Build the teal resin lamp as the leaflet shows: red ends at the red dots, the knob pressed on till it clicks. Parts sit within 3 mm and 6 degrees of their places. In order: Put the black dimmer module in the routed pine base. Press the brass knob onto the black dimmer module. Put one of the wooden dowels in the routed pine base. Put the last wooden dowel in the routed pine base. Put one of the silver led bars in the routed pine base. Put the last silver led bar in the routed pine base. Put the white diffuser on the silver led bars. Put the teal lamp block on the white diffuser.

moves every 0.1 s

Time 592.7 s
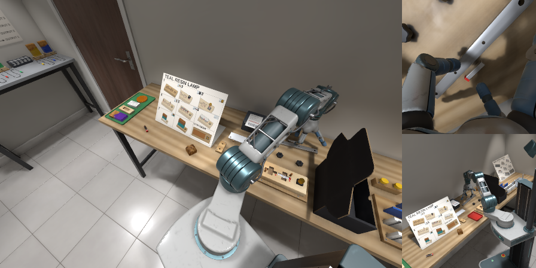C548 R630663389500600500541500591046t500467658i624500638m500532657r376500638e574579348

hold
R500500500
hold
Rt500504502i495500504m500504500r498500498
Ri494500505m500507502r506500505
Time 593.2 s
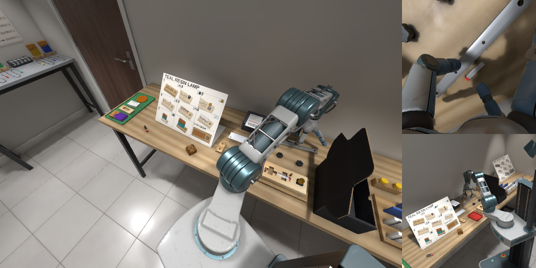C548 R630663389500600500541500591046t500469659i622500640m500534657r375500637e573578348

Rt500510497i494500505m500507502
Rt500512496i494500505m500507502r506500505
Rt500512495i493500505m500507501r506500505
Rt500511495i493500505m500507501r506500505
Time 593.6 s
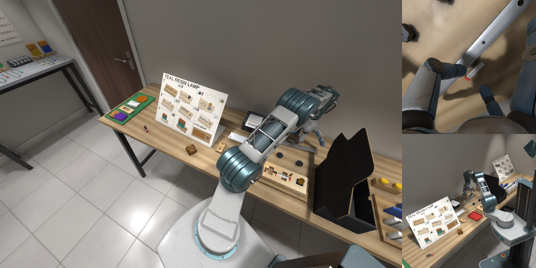C548 R630663389500600500541500591041t500483655i614500646m500542660r383500644e574578348

Rt500511494i493500505m500507501r507500505
Rt500511494i493500504m500508501r507500505
Rt500510494i493500504m500508501r507500505
Rt500510493i493500504m500508501r507500504
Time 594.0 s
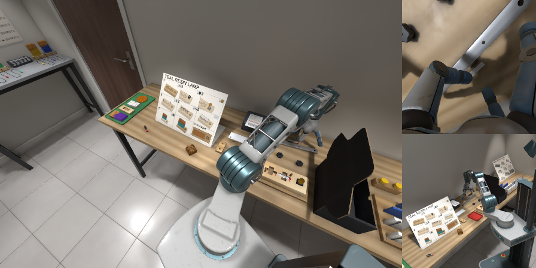C548 R630663389500600500541500591036t500496647i606500651m500551661r391500650e574578348

Rt500510492i493500504m500508500r507500504
Rt500509493i493500504m500508500r507500504
Rt500507495i493500504m500508500r507500504
Rt500506496i493500503m500508500r507500504
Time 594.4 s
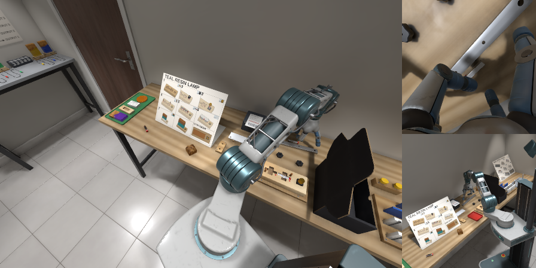C548 R630663389500600500541500591035t500507639i598500655m500560661r399500655e574578348

R500502502500499500500t500506496i493500503m500508500r507500504
R501503504500498500500t500506496i493500503m500508499r507500503
R502504505500498500500t500506496i492500503m500508499r507500503
R502504505500498500500t500506496i492500503m500508499r508500503
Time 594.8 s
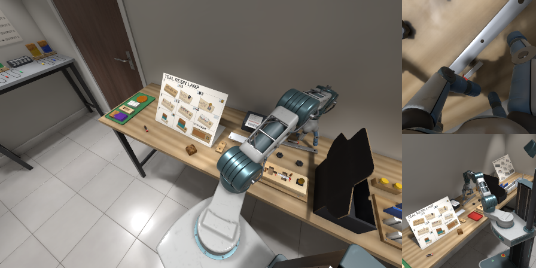C548 R630665391500600500539500592036t500514634i590500659m500569660r407500659e574580349

R501504504500498500500t500506495i492500503m500508499r508500503
R502504505500497500500t500506495i492500502m500508499r508500503
R502504505t500506495i492500502m500508499r507500502
R501504504500498500500t500506494i492500502m500508498r506500502
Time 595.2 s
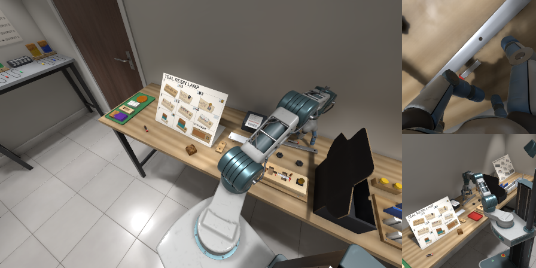C548 R631667393500600500536500593038t500522628i580500661m500578659r416500662e576582350

R500502502t500506494i492500502m500508498
Rt500505494i492500502m500508498r504500501
Rt500504496m500508498r502500500
Rm500508498
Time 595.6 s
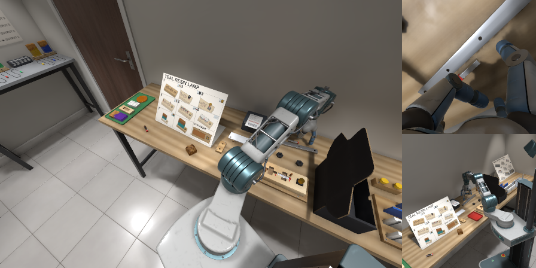C548 R631667393500600500535500594041t500528621i573500664m500588657r421500663e576583350

R500500500i498500500m500507497r502500500
Rm500507497r503500500
Ri499500500m500507497r503500501
Ri498500500m500507497r504500500
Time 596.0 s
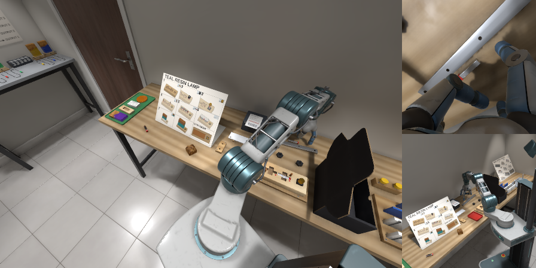C548 R631667393500600500535500594047t500528621i571500664m500595654r423500663e576583350

Ri495500500m500515492r506500500
Rm500515492r505500500
Ri496500499m500513493r506500500
Ri496500499m500508496r507500500
